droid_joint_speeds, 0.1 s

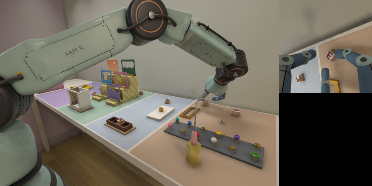R joints 31 52 57 61 58 80, 684 -222 62, 57 45 -69, -55 -42 -72, 44, tips 0 -30 146, 26 15 147, -26 15 147. Torso joints 156. Base. Camera -43 -415 301, 71 64 -29, 65 -76 -6

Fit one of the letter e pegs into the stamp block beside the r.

[-0.05, 0.10, -0.07, 0.02, -0.06, 0.00, 0.69, 0.000, 0.000, 0.000, 0.000, 0.000, 0.000, 0.000, 0.000, 0.000, 0.000, 0.000, 0.000, 0.00]
